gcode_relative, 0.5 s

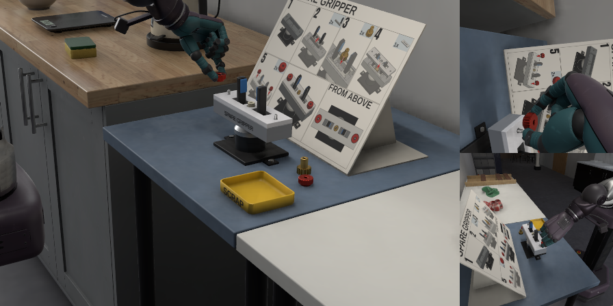R 614 256 133, 30 -46 -84, 83 55 0, 10, tips 15 29 124, 15 65 125, 6 44 63, -10 41 57, -22 41 51. Base. Camera -121 -1021 577, 47 79 -39, 86 -51 1

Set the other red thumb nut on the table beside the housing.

G91 G1 X-7.0 Y21.6 Z-84.7 A-1.1 B-0.4 C-1.3 S0.0
M100 (ring) 0.4 1.7 -0.8
